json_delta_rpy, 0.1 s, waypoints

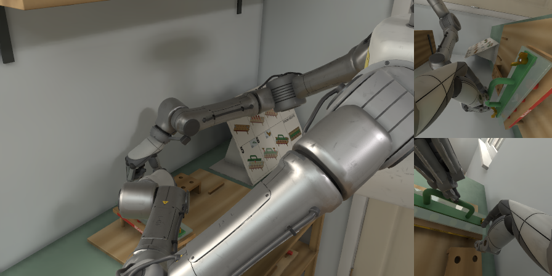R 678 -24 110, 0 0 -100, 55 84 0, 23, tips 14 23 134, 16 77 135, 7 47 80, -11 43 71. L 599 47 148, 68 -35 -65, 27 94 -23, 0, tips 18 -45 134, 18 -57 136, 7 -47 75, -11 -44 67. Camera 44 778 759, 42 -79 -44, -88 -48 2

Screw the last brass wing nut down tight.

{"right": {"position": {"x": -5.1, "y": 7.6, "z": -2.3}, "rotation": {"roll": 0.2, "pitch": 0.2, "yaw": -0.1}, "grip": 0.21, "thumb": {"thumb_x": 0.4, "thumb_y": -0.1, "thumb_z": 0.0}, "index": {"index_x": 1.0, "index_y": -1.5, "index_z": 0.0}, "middle": {"middle_x": -0.1, "middle_y": 0.1, "middle_z": 0.2}, "ring": {"ring_x": 0.0, "ring_y": 0.0, "ring_z": 0.1}}, "left": {"position": {"x": -0.1, "y": -0.6, "z": -17.6}, "rotation": {"roll": 0.5, "pitch": 1.2, "yaw": 0.1}, "thumb": {"thumb_x": 1.8, "thumb_y": -7.1, "thumb_z": -2.6}, "index": {"index_x": 2.6, "index_y": 11.5, "index_z": -4.3}, "middle": {"middle_x": 0.0, "middle_y": 0.0, "middle_z": 0.1}, "ring": {"ring_x": 0.0, "ring_y": 0.0, "ring_z": 0.1}}}
